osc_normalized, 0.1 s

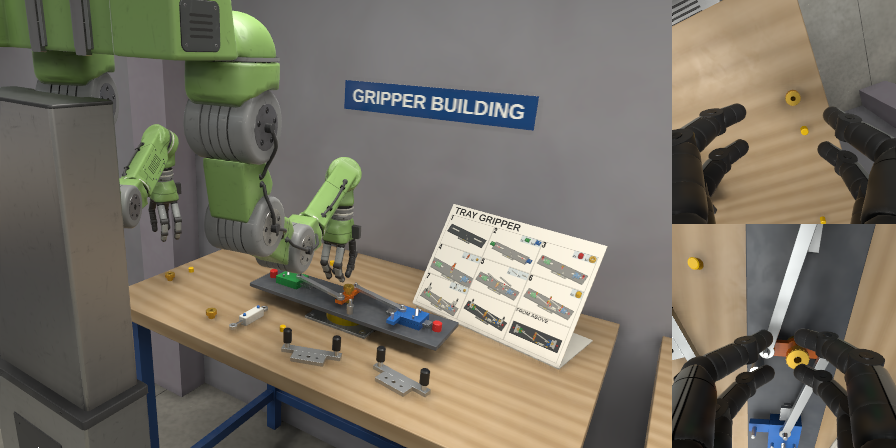R 546 -105 980, 0 0 -100, 99 12 0, 18, tips 18 -17 146, 18 17 147, -18 17 147, -18 -17 146. L 428 400 1010, 0 0 -100, 39 92 0, 66, tips 18 41 147, 18 -41 147, -18 -41 147, -18 41 147. Base. Camera -524 -773 1534, 80 51 -32, 55 -84 4

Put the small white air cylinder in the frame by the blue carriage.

[-0.026, 0.031, 0.000, 0.000, -0.003, 0.204, 0.71, 0.000, 0.000, 0.000, 0.000, 0.000, 0.000, 0.000, 0.000, 0.000, 0.000, 0.000, 0.000, 0.000, 0.000, 0.000, 0.000, 0.000, 0.000, -0.06, 0.000, 0.000, 0.000, 0.000, 0.000, 0.000, 0.000, 0.000, 0.000, 0.000, 0.000, 0.000, 0.000, 0.000, 0.000]
